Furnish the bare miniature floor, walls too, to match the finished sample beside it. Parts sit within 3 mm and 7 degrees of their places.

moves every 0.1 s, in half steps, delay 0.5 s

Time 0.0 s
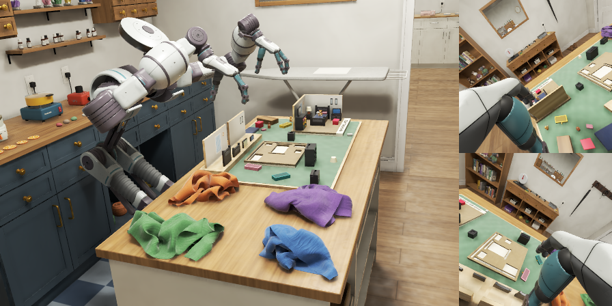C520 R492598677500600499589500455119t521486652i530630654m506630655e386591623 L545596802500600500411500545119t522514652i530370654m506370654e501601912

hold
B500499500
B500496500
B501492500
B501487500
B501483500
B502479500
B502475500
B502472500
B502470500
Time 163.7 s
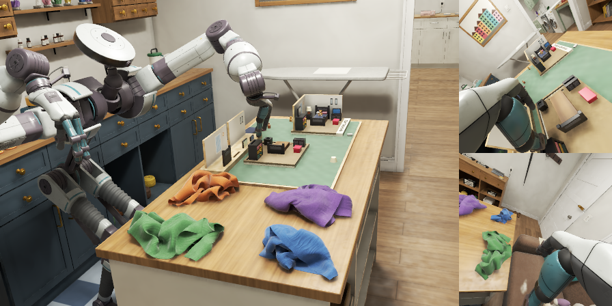C520 R385593534501600500567499426119t521486652i530630654m506630655e270599568 L521637694491599508463504407039t521483653i521401654m508446593e489548764

L495514503
L498508501
hold
hold
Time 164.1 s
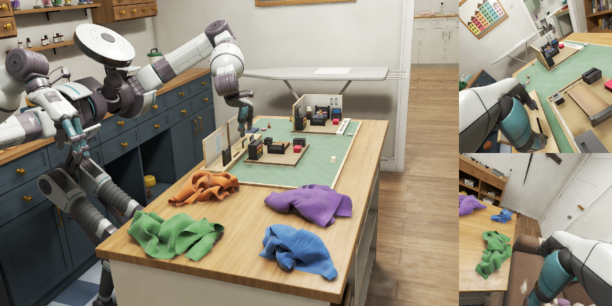C520 R384593534501600500567499426119t521486652i530630654m506630655e270599568 L507641706502600501461502408039t521483653i521401654m508446593e487549784

hold
hold
L500528500
L500554500500498500500
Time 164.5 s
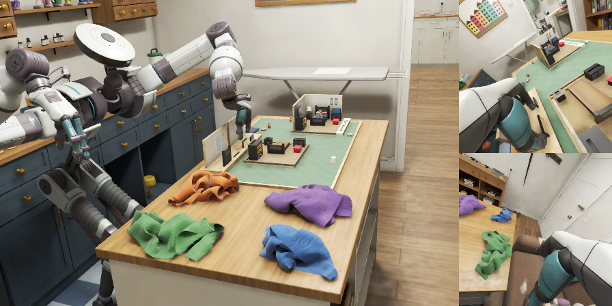C520 R385593534501600500567499426119t521486652i530630654m506630655e270599568 L505644706501600502460502408039t521483653i521401654m508446593e488551786

L500550500
L502526499
L500508500
L498504501
hold
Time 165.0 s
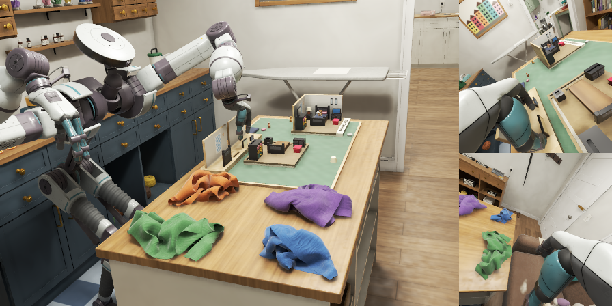C520 R384593534501600500567499426119t521486652i530630654m506630655e270599568 L505645707501600502460502408039t521483653i521401654m508446593e488552785

hold
hold
hold
Lt500498500i500502500
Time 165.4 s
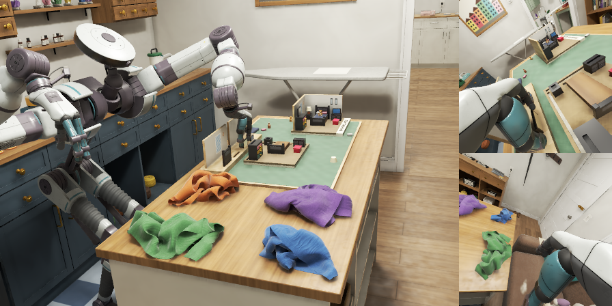C520 R385593534501600500567499426119t521486652i530630654m506630655e270599568 L506652707501600502461502408039t521483653i521401654m508446593e490556784

Lt500495500i500505500
Lt500495500
Lt500496500i500505500
Lt500496500i501504500
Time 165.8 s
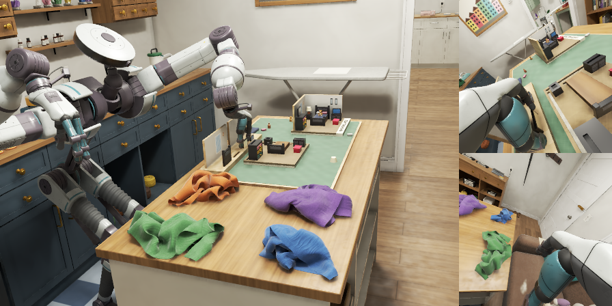C520 R385593534501600500567499426119t521486652i530630654m506630655e270599568 L506653707501600502461502408039t521483653i521401654m508446593e490556784

Li501504500
Lt500497500i500504500
Lt500496500i499499500
Lt500498500i500502500
Lt501493499i501508499m500500497
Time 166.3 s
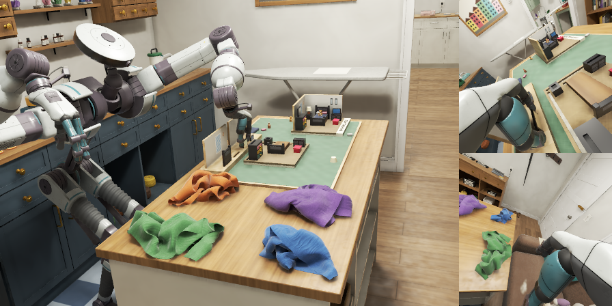C520 R385593534501600500567499426119t521486652i530630654m506630655e270599568 L506653707501600502461502408032t521478653i522407654m509446593e490556784

Lt501489498i502514498m500501496
Lt501488498i502514498
L500496500t501486497i502515497m500500496
L500480500m500500496e492484502
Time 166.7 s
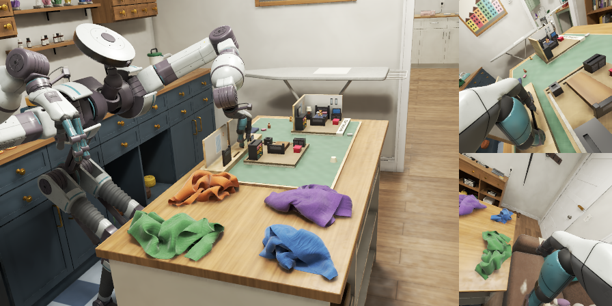C520 R385593534501600500567499426119t521486652i530630654m506630655e270599568 L506653707501600502461502408029t521476653i522407655m509446593e490556784

L502462495t501486498m500500496e489474504
L508452477499500507500m500500496
L521452456498502517500
L536452429497504531500m500500496
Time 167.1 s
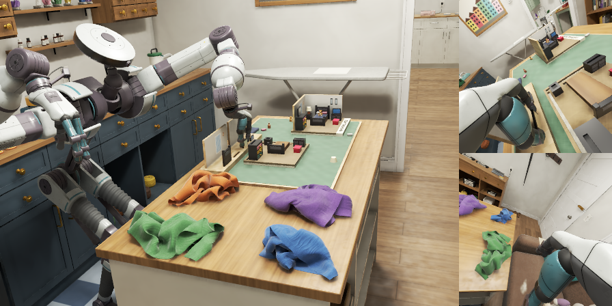C520 R385593534501600500567499426119t521486652i530630654m506630655e270599568 L506653707501600502461502408026t521475653i522410655m509447589e490556784

L545450409495504544500
L546452406495504544500m500499497e513512420
L539460419496504539500e511514416
L530468435497502527500e508514432
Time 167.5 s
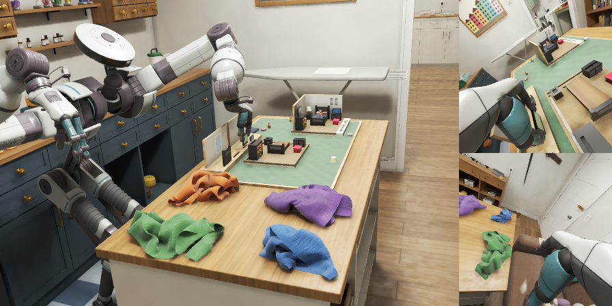C520 R384593534501600499567499426119t521486652i530630654m506630655e270599568 L507645704498600501461500408026t521475653i522410654m509446584e489552784

L522480449496502518500m500499498e505514447
L513494470
L507504487499500503500
L503504496
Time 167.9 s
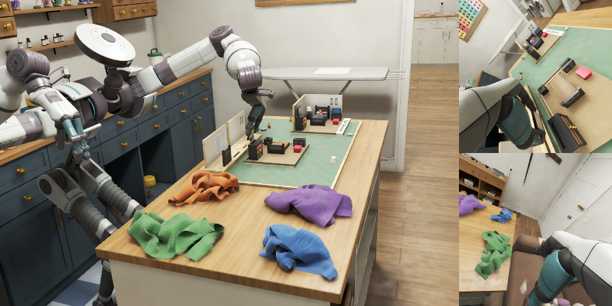C520 R385593534501600499567499426119t521486652i530630654m506630655e270599568 L515633683466594499460485409027t521475653i522410654m509445580e491555766

hold
L500502500
hold
hold
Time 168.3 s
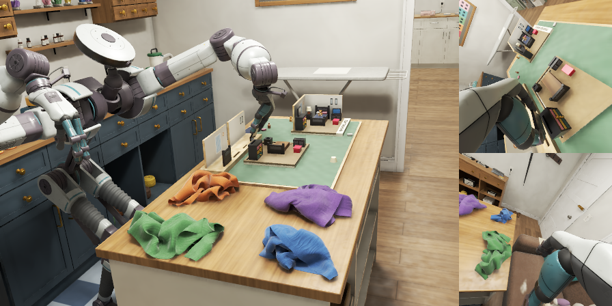C520 R385593534501600500567499426119t521486652i530630654m506630655e270599568 L518631676458591498461480410027t521475653i522410654m509444578e492557758

hold
L499508498499500498500
L499514498498500497500
L497516499
L498512501
L500506500498498497500
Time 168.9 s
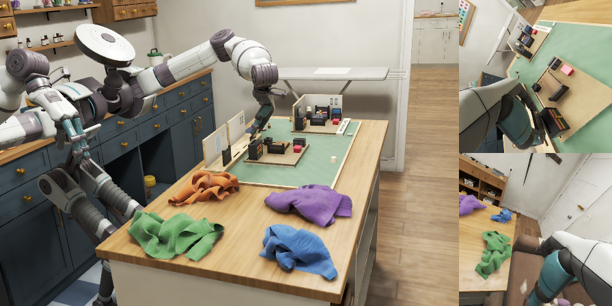C520 R385593534501600500567499426119t521486652i530630654m506630655e270599568 L518631676458591498461480410027t521475653i522410654m509444578e492557758

L500502500497496490500
L493498504490494478500
L484498509485492465500
L477494513482490460500e485464559
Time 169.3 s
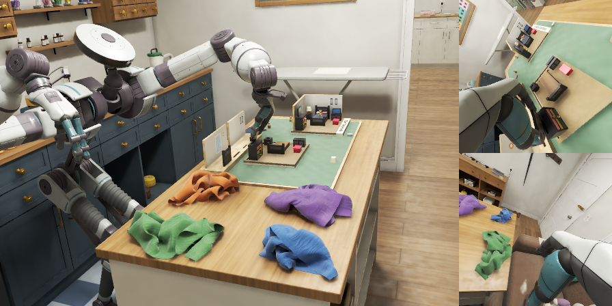C520 R385593534501600500567499426119t521486652i530630654m506630655e270599568 L518634676459591497461480410027t521475653i522410654m509444578e493558758

L477496513484490463500e484468550
L484498509492494473500e489478529
L491504505502496483500e492484502
L497504495514498488500
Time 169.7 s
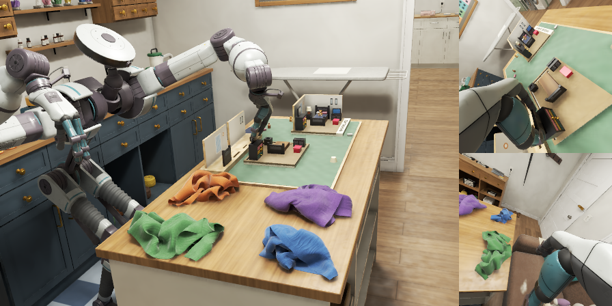C520 R385593534501600500567499426119t521486652i530630654m506630655e270599568 L517635676470595492462480410027t521475653i522410654m509444578e492557761

L495506487524500489500
L493508483526500490500
L494508485520500491500
L498504492512500493500
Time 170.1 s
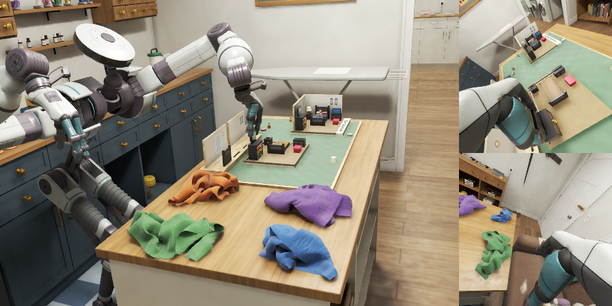C520 R384593534501600500567499426119t521486652i530630654m506630655e270599568 L514634678494598482462481409027t521475653i522410654m509444578e490551771

hold
hold
hold
L500502500
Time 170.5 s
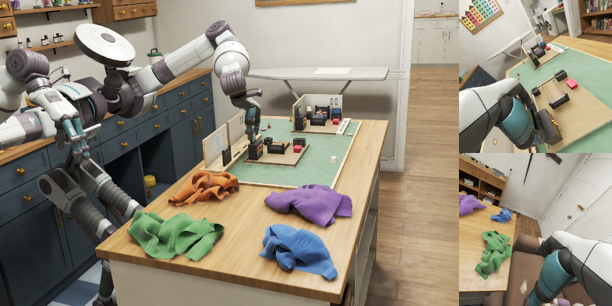C520 R384593534501600500567499426119t521486652i530630654m506630655e270599568 L514636676502600497462498408027t521475653i522410654m509444578e488548761

hold
L500502500
L500504500
hold
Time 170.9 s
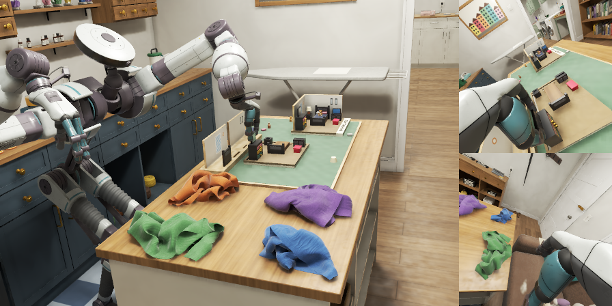C520 R385593534501600500567499426119t521486652i530630654m506630655e270599568 L514636676504600501462502408027t521475653i522410654m509444578e488548756

hold
Lt500489498i502511498
Lt500496500i501504500
Lt500501500i500499500
hold
Lt500501500
Lt500501500i499500500
Lt500503500i499497500
Lt500507500i499493500m500501504
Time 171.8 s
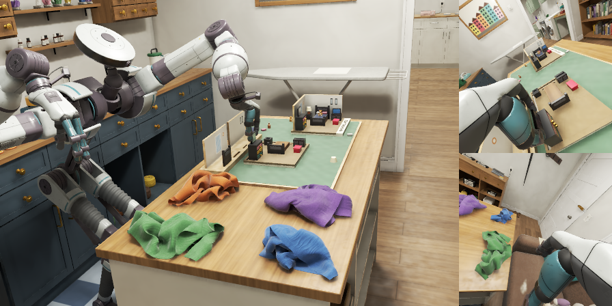C520 R384593534501600500567499426119t521486652i530630654m506630655e270599568 L513636676504600500462502408028t521475653i522409655m509444578e488548756

Lt501510500i500489500m500501507
Lt500509500m500500507
Lt500505500m500500508
Lm500500507
Lm500501506
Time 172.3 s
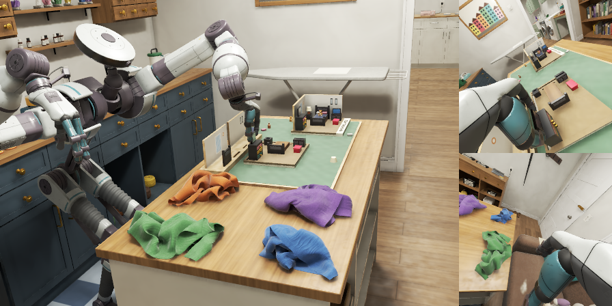C520 R385593534501600500567499426119t521486652i530630654m506630655e270599568 L514637676504600501462502408031t521478653i522407655m509444578e488548756

hold
Lm500500502
hold
hold
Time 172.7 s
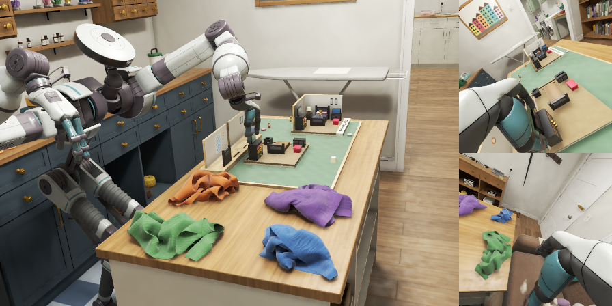C520 R385593534501600500567499426119t521486652i530630654m506630655e270599568 L514637676504600501462502408046t521487653i522397655m509445586e488548756

L500498500
L500494500
L500478500
L501460502
L508454510e490478515
L520462523e491482525
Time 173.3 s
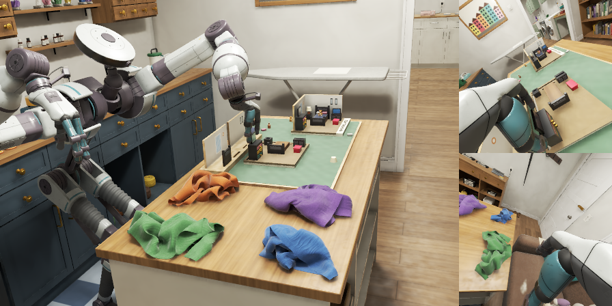C520 R385593534501600500567499426119t521486652i530630654m506630655e270599568 L514637676504600501462502408046t521488653i522397655m509446593e488548756

L542482550500502500500e498494549
L559504577500504500500e504508573
L570518601500510500500e505516596
L569524615500514500500e501520609
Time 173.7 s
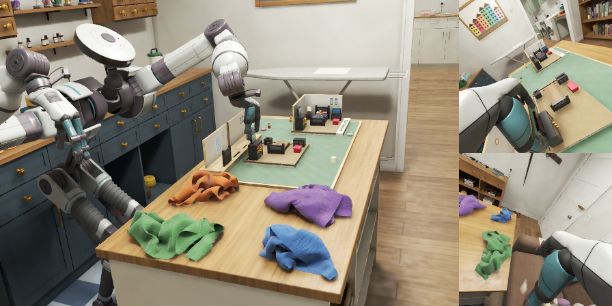C520 R385593534501600500567499426119t521486652i530630654m506630655e270599568 L514632676504600501462502408046t521488653i522397655m509446593e487546757

L560526625500520500500e493522623
L549526626500528500500e484524632
L536528631502538499500e472530648
L524528631501544497500e459536658
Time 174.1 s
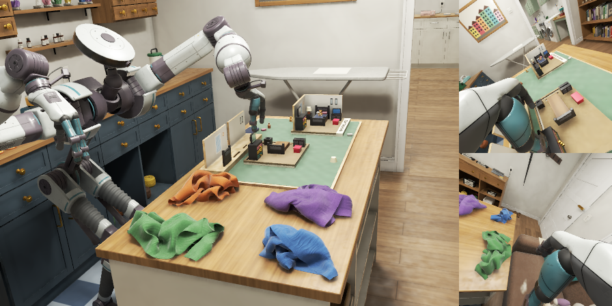C520 R384593534501600500567499426119t521486652i530630654m506630655e270599568 L521628685504600501460502408046t521488653i522397655m509446593e487545767

L509526619501548497500e450544653
L496520600499548498500e443546641
L490520590502548499500e442568638
L487518583502550499500e437596638
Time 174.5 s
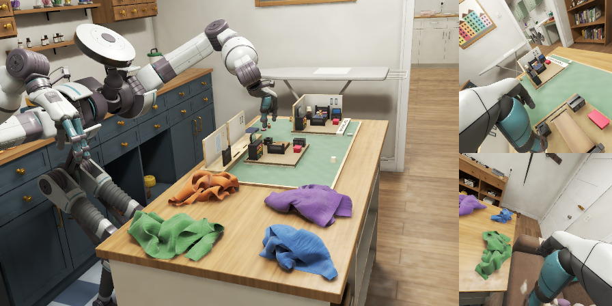C520 R385593534501600500567499426119t521486652i530630654m506630655e270599568 L535633710503600500447502415046t521488653i522397655m509446593e485549792

L483520580500550500500e428614634
L479518578500552500500e418620621
L476518573500554500500e410626610
L472516568500554500500e403624597
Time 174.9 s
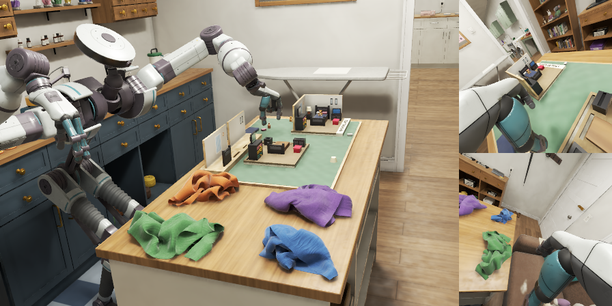C520 R385593534501600500567499426119t521486652i530630654m506630655e270599568 L538638735504600500422503438046t521488653i522397655m509446593e476558824

L470516569500554500500
Re501500502 L464518575500560500500e382604575
Re501500502 L456522582501564502500e370586567
L456530577501558502500e382558552
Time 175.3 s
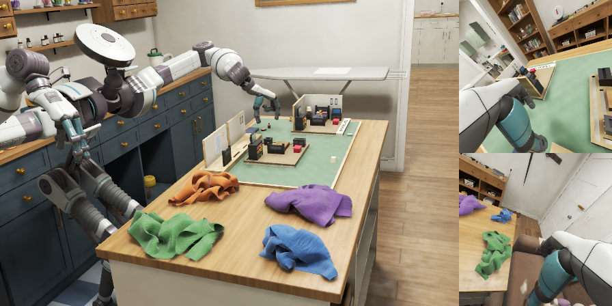C520 R385593534501600500567499426119t521486652i530630654m506630655e270599568 L534642752504600500404503471046t521488653i522397655m509446593e461580851

L462538563500548500500e401530539
Re500498500 L476532536498530501500e437516523
L490520515499512503500
L499508503
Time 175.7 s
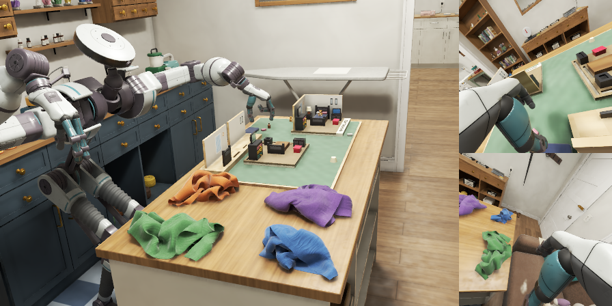C520 R385593534501600500567499426119t521486652i530630654m506630655e270599568 L528645767504600499401504512046t521488653i522397655m509446593e439604870

L498508501
L500504500500500500500
hold
hold
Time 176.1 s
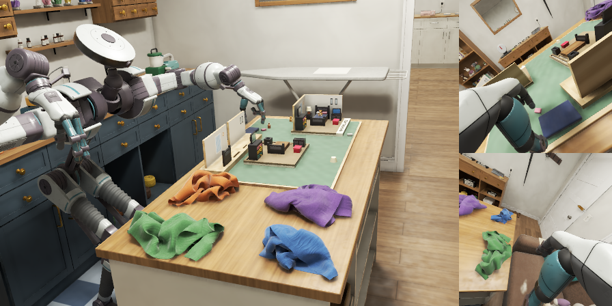C520 R385593534501600500567499426119t521486652i530630654m506630655e271600568 L520652780504600499411504545046t521488653i522397655m509446593e418613878

hold
hold
L500498500
L500496500
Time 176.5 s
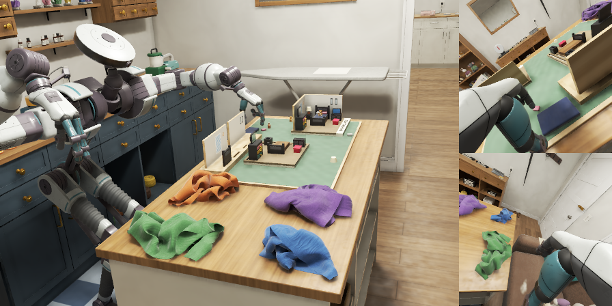C520 R385593534501600500567499426119t521486652i530630654m506630655e270599568 L520654781503600499411503546046t521488653i522397655m509446593e418613878

hold
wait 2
L487504477
L475508455
L473518447501500502500
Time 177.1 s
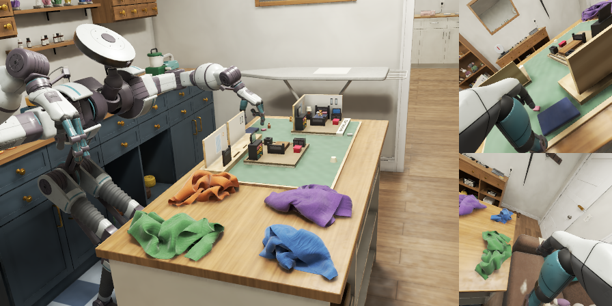C520 R385593534501600500567499426119t521486652i530630654m506630655e270599568 L520653780503600499411503546046t521488653i522397655m509446593e418613878

L477528455499500503500
L485528474
L493520492
L500510500
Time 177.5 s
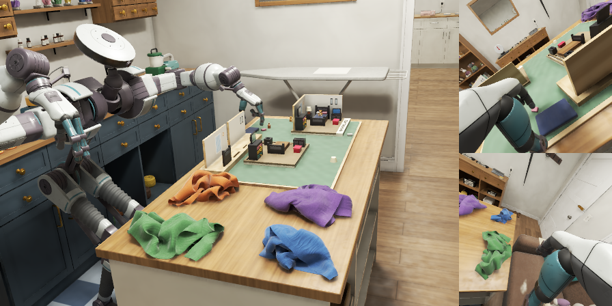C520 R385593534501600499567499426119t521486652i530630654m506630655e270599568 L518654778503600498411503546046t521488653i522397655m509446593e418613878

L500504500
hold
hold
hold
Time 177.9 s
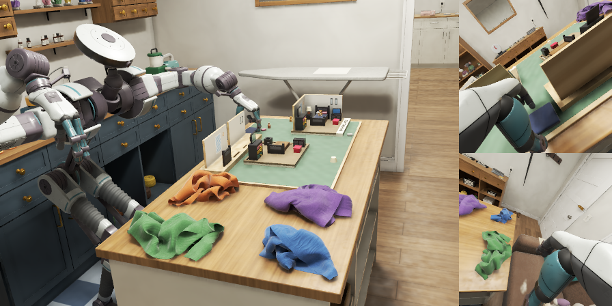C520 R385593534501600500567499426119t521486652i530630654m506630655e270599568 L514659770502600498411502546046t521488653i522397655m509446593e422610877

L500502500
L500504500
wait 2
L500504500
L500506500
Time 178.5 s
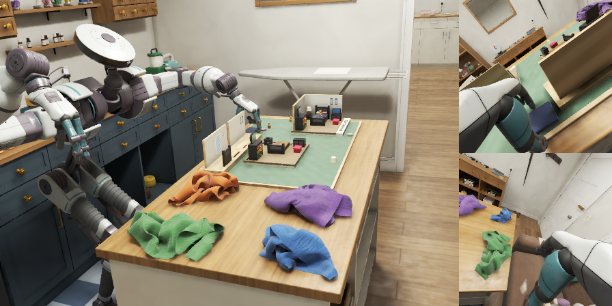C520 R385593534501600500567499426119t521486652i530630654m506630655e270599568 L514660770502600498411502546046t521488653i522397655m509446593e422610877

hold
Li500499500
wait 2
Lt500497500i500504500
Lt500495500i500505500
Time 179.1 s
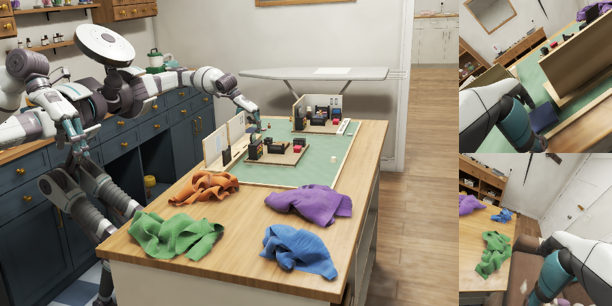C520 R384593534501600500567499426119t521486652i530630654m506630655e270599568 L514660770502600498411503546046t521488653i521397654m509446593e422610877

hold
Li500506500
Lt500496500
hold
Lt500496500
Lt501496500
hold
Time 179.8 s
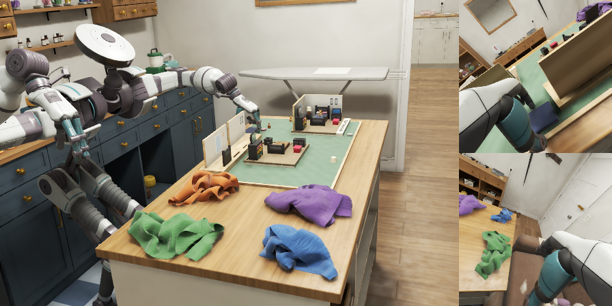C520 R384593534501600500567499426119t521486652i530630654m506630655e270599568 L514660770502600498411503546044t521486653i521397654m509446593e422610877

Lt500496500
Lt500496500
Lt500501500
Lt500500499i500501500
Lt500495499i501506500m500500499
Lt501490499i502510500m500501496
Lt501487499i502513499
L502494499m500500496
L508476498m500500496e510502497
L527456487m500500496e531496490
L550450475t501488499i501510499m500500496
L575454458502498499500t501489499m500500496
